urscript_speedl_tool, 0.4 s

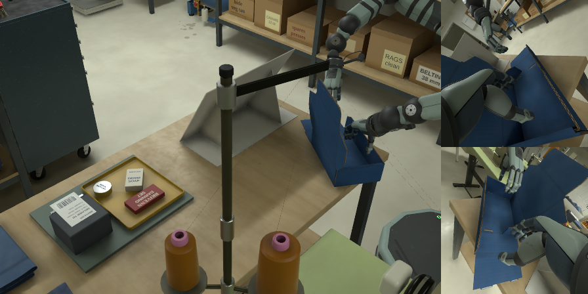R 393 875 1380, 19 97 -11, -44 -2 -90, 44, tips 13 11 104, 18 67 105, 3 68 105, -10 68 102. L 422 884 1151, -4 100 8, 39 9 -92, 65, tips 12 0 105, 17 -78 106, 3 -78 105, -11 -79 102. Base. Camera 1808, -1 61 79, 100 1 0

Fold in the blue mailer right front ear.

speedl(in_tool([0.000, 0.007, 0.001, 0.00, 0.00, 0.00]), a=5) # right
rq_move(115) # right
set_thumb([0.000, 0.000, 0.000]) # right
set_index([0.000, 0.000, 0.000]) # right
set_middle([0.000, 0.000, 0.000]) # right
set_ring([0.000, 0.000, 0.000]) # right
speedl(in_tool([-0.005, 0.005, 0.002, 0.00, 0.01, 0.00]), a=5) # left
rq_move(49) # left
set_thumb([0.000, 0.000, 0.000]) # left
set_index([0.000, 0.000, 0.000]) # left
set_middle([0.000, 0.000, 0.000]) # left
set_ring([0.000, 0.000, 0.000]) # left
set_base([0.000, 0.001, 0.002])
